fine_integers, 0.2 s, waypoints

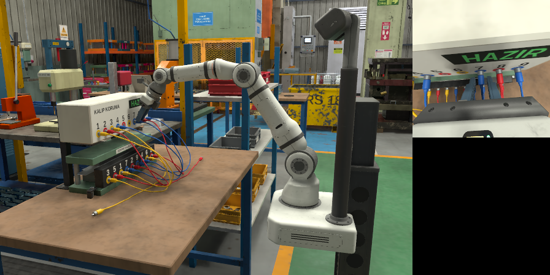R 774 -76 1110, 54 -3 -84, -6 -100 0, 26. Base. Camera 54 1419 1381, 26 -94 -22, -96 -26 -1
77361,-7600,111020,29998,-872,8887,2572,0,0,0

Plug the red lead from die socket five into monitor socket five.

74953,-8154,113438,29898,-1326,8857,2572,16,0,0
